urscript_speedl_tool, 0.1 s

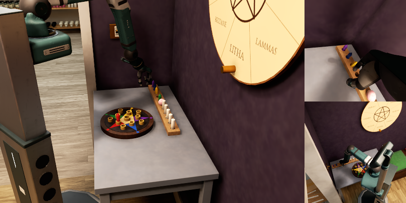R -40 675 1517, -6 100 1, 78 4 62, 15, tips 15 26 124, 15 69 125, 6 43 74. Base. Camera 782, 0 46 89, 100 -1 0

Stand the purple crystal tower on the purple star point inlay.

speedl(in_tool([0.139, 0.242, 0.002, -0.03, 0.07, -0.05]), a=5)
rq_move(215)
set_thumb([0.000, 0.000, 0.000])
set_index([0.000, 0.000, 0.000])
set_middle([0.000, 0.000, 0.000])
set_base([0.000, 0.000, 0.00])
